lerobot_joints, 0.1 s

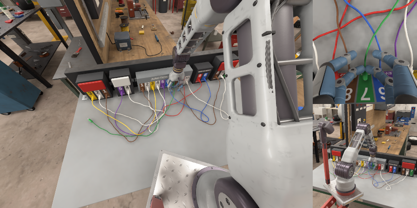R joints -24 46 99 0 37 -94, 771 230 50, -2 -1 -100, -47 88 0, 33, tips 18 -25 146, 18 24 146, -18 7 143, -18 -8 143. Torso joints 484. Base. Head 16 55. Camera 242 210 594, 55 16 -82, 28 -96 0
{"j1.pos": -23.6, "j2.pos": 45.5, "j3.pos": 98.6, "j4.pos": -0.1, "j5.pos": 37.5, "j6.pos": -94.3, "grip.pos": 26, "thumb_x.pos": 18.3, "thumb_y.pos": -24.6, "thumb_z.pos": 146.4, "index_x.pos": 18.4, "index_y.pos": 24.3, "index_z.pos": 146.4, "middle_x.pos": -18.4, "middle_y.pos": 7.2, "middle_z.pos": 142.7, "ring_x.pos": -18.4, "ring_y.pos": -7.6, "ring_z.pos": 142.9, "t1.pos": 483.9, "forward.pos": 0.0, "left.pos": 0.0, "turn_left.pos": 0.0, "pan.pos": 16.2, "tilt.pos": 55.1}

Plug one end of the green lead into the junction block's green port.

{"j1.pos": -23.6, "j2.pos": 46.1, "j3.pos": 96.9, "j4.pos": -0.1, "j5.pos": 38.1, "j6.pos": -94.2, "grip.pos": 27, "thumb_x.pos": 18.3, "thumb_y.pos": -24.7, "thumb_z.pos": 146.4, "index_x.pos": 18.4, "index_y.pos": 24.9, "index_z.pos": 146.6, "middle_x.pos": -18.4, "middle_y.pos": -7.2, "middle_z.pos": 135.0, "ring_x.pos": -18.4, "ring_y.pos": 7.1, "ring_z.pos": 134.9, "t1.pos": 483.8, "forward.pos": 0.2, "left.pos": 0.1, "turn_left.pos": 0.0, "pan.pos": 16.1, "tilt.pos": 55.1}
